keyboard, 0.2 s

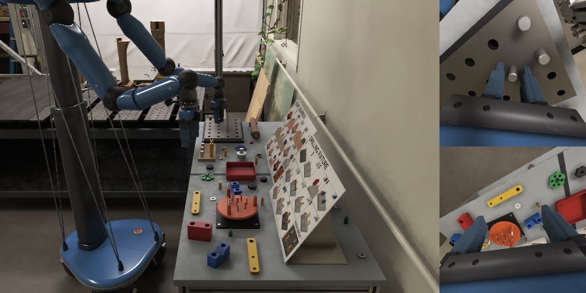R -112 541 1267, 0 100 0, 28 0 96, 94. L -7 751 2033, 0 100 0, 71 0 70, 30. Base. Camera 798, 0 41 91, 100 0 0

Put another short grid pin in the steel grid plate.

L> r13
